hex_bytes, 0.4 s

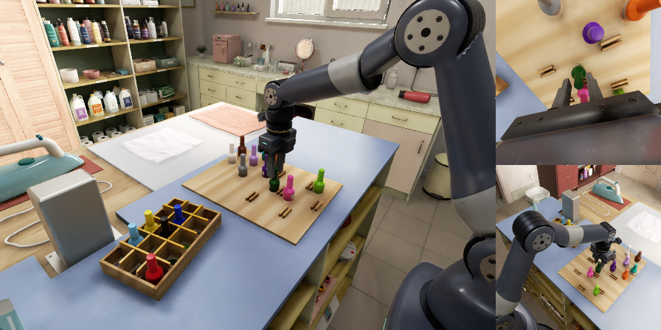R 88 415 672, 0 100 -1, 69 1 73, 30. Base. Camera 492, 1 51 86, 100 -2 0

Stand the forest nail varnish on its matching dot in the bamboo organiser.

7FD80480A800800800FEE800800800
